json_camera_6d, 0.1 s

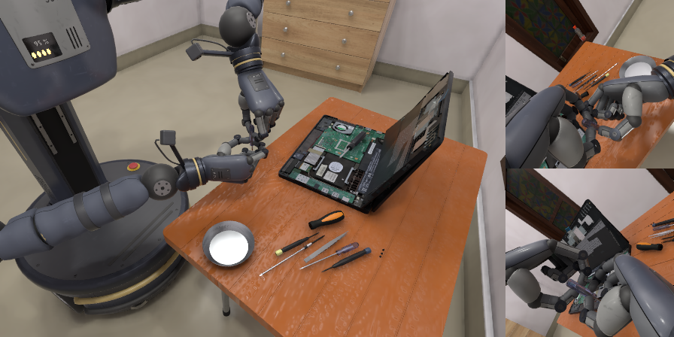R 5 -64 626, 49 -60 63, 87 35 -34, 1, tips 17 34 106, 19 55 107, 7 45 62, -10 43 56, -22 42 51. L 3 -70 612, -3 74 67, -51 -59 62, 0, tips 18 -34 106, 20 -56 108, 7 -44 65, -10 -41 57, -21 -40 52. Camera 1003, 3 -74 -68
{"right": {"position": [0.005, -0.064, 0.626], "rotation": [0.022, -0.718, -0.696, 0.873, 0.352, -0.336], "gripper": 0.001, "thumb": [0.017, 0.034, 0.106], "index": [0.019, 0.055, 0.107], "middle": [0.007, 0.045, 0.062], "ring": [-0.010, 0.043, 0.056], "little": [-0.022, 0.042, 0.051]}, "left": {"position": [0.003, -0.070, 0.612], "rotation": [-0.859, 0.322, -0.398, -0.511, -0.591, 0.624], "gripper": 0.000, "thumb": [0.018, -0.034, 0.106], "index": [0.020, -0.056, 0.108], "middle": [0.007, -0.044, 0.065], "ring": [-0.010, -0.041, 0.057], "little": [-0.021, -0.040, 0.052]}}

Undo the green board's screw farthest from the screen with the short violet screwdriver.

{"right": {"position": [0.005, -0.064, 0.625], "rotation": [0.022, -0.718, -0.696, 0.874, 0.352, -0.336], "gripper": 0.000, "thumb": [0.017, 0.033, 0.106], "index": [0.019, 0.054, 0.107], "middle": [0.007, 0.045, 0.062], "ring": [-0.011, 0.043, 0.056], "little": [-0.021, 0.041, 0.052]}, "left": {"position": [0.003, -0.070, 0.612], "rotation": [-0.859, 0.322, -0.398, -0.511, -0.592, 0.623], "gripper": 0.000, "thumb": [0.019, -0.042, 0.102], "index": [0.021, -0.047, 0.103], "middle": [0.007, -0.045, 0.063], "ring": [-0.010, -0.041, 0.057], "little": [-0.021, -0.040, 0.052]}}
